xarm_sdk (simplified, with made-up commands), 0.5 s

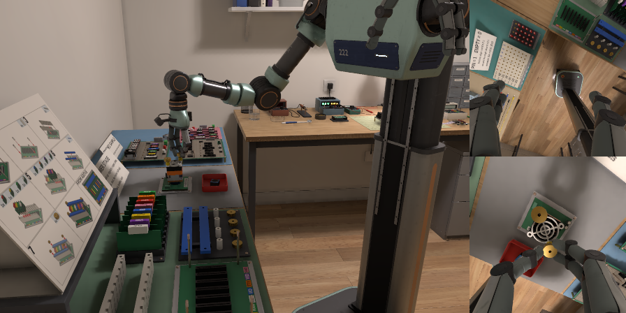R 523 -381 115, 0 0 -100, 17 -99 0, 12, tips 0 -14 145, 12 15 146, -12 15 146. L 411 363 495, 0 0 -100, 0 -100 0, 126, tips 0 75 145, 12 -74 147, -12 -74 147. Base. Camera 948 782 526, -45 -83 -33, -88 48 0
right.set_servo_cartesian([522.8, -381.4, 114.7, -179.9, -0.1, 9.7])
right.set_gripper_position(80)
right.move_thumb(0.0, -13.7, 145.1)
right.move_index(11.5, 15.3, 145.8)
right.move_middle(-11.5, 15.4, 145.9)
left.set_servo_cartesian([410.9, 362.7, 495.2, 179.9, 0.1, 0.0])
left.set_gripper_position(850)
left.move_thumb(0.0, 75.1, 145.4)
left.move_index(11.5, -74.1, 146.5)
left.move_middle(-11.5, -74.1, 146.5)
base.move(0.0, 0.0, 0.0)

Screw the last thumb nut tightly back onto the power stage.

right.set_servo_cartesian([524.8, -382.2, 113.7, -180.0, -0.1, -36.8])
right.set_gripper_position(0)
right.move_thumb(0.0, -3.4, 140.9)
right.move_index(11.5, 8.3, 143.5)
right.move_middle(-11.5, 8.2, 143.5)
left.set_servo_cartesian([410.6, 362.3, 495.4, 180.0, 0.1, 0.0])
base.move(-0.1, -0.1, 0.0)
